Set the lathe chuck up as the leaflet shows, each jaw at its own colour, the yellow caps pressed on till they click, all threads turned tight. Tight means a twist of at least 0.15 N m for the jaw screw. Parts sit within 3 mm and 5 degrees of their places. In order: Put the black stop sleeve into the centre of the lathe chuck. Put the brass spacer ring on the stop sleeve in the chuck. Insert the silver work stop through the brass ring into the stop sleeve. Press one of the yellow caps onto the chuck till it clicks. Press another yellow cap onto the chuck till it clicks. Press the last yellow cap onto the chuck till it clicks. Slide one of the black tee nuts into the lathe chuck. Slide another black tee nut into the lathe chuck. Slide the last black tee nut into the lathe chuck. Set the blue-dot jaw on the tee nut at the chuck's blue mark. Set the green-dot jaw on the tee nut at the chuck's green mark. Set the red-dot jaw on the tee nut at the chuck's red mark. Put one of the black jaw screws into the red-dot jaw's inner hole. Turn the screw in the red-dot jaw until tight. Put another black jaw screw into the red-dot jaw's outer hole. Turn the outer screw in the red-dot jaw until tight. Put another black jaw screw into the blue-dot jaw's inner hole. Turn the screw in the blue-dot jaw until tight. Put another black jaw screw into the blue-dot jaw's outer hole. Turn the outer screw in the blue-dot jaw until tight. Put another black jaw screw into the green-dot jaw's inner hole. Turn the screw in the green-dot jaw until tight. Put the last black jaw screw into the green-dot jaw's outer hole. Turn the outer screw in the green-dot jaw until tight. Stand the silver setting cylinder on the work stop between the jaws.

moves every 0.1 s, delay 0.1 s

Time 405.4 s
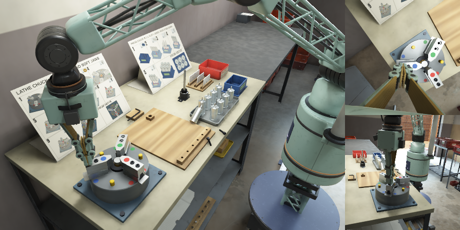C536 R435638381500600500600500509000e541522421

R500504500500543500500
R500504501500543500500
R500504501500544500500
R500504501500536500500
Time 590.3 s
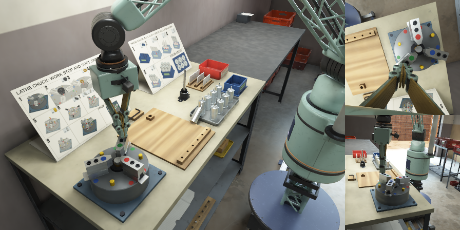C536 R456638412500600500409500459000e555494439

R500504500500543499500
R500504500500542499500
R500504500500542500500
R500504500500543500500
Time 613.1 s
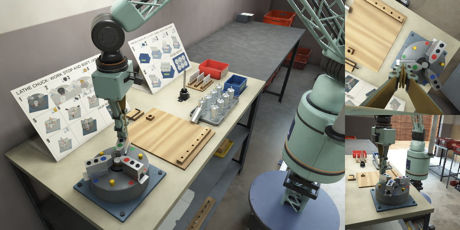C536 R456639412500600500480500402000e554494439

R500505500500532500500
R500505500500541500500
R500505500500543500500
R500505500500543500500
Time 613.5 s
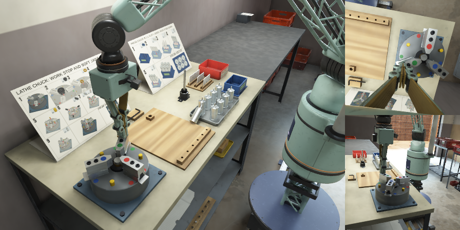C536 R456639412500600500434500425000e554494439

R500505500500543499500
R500505500500543499500
R500505500500543500500
R500505500500543500500
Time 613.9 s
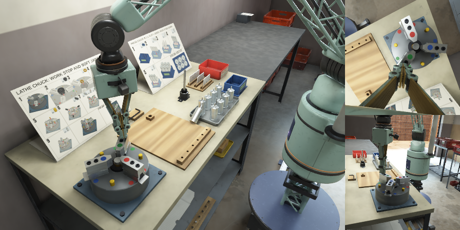C536 R456639412500600500403500476000e554494439

R500505500500543500500
R500505500500543499500
R500505500500543500500
R500505500500543500500
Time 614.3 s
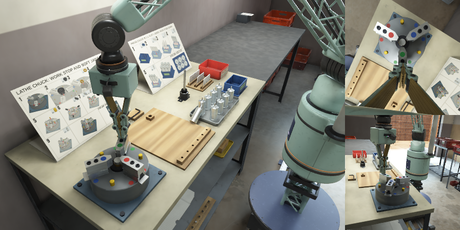C536 R456639412500600500407500536000e554494439

R500505500500543500500
R500505500500543499500
R500505500500543499500
R500505500500543499500
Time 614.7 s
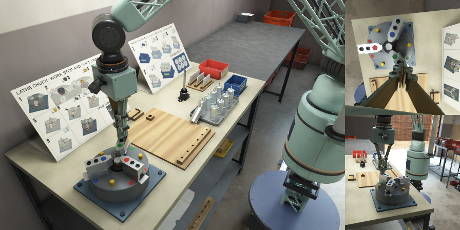C536 R456639412500600500444500583000e554494439

R501505500500543500500
R501505500500544500500
R501505500500543500500
R500505500500543499500
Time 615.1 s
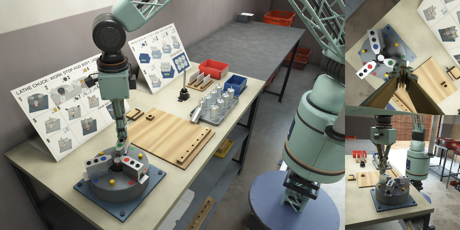C536 R456639412500600500503500600000e555494439

R501505500500543499500
R501505500500543499500
R501505500500543500500
R501505500500542500500
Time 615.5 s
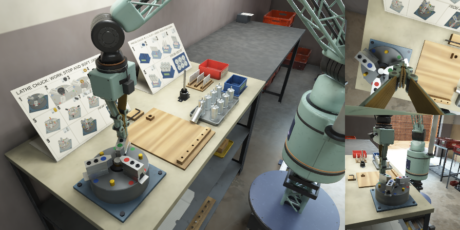C536 R456639412500600500553500585000e554494439

R501505500500528500500
hold
hold
hold
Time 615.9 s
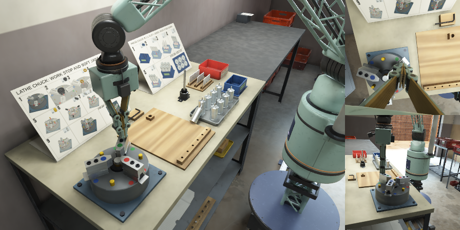C536 R456639412500600500577500564000e554494439

R501501500
R500498500500501499512
R498496503500502500500
R495496506500503500500
R496498506
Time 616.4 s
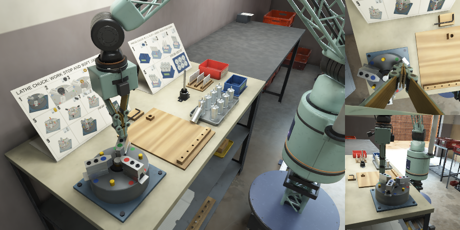C536 R456637413500600500578500562010e554494440

hold
R500503500
R500504500
R500504500
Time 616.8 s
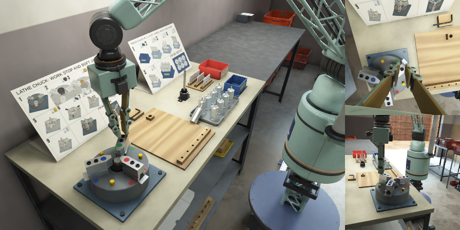C536 R455638414500600500579500562018e554495440

hold
R500500500
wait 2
R500502500
R500503500500500500482
R500504500
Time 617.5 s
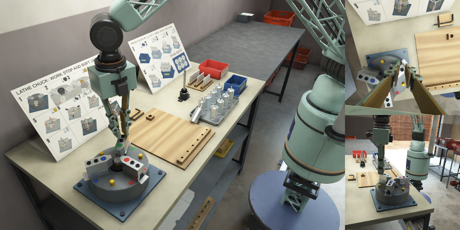C536 R455639414500600500579500562018e553495440

hold
hold
R500503500
hold
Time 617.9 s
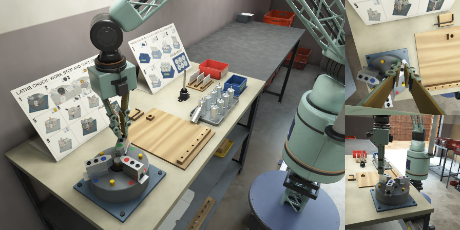C536 R455639414500600500579500562012e553495440

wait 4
R501503501500517500500
R503503501500535500500
R503503501500542500500
R504503500500543499500
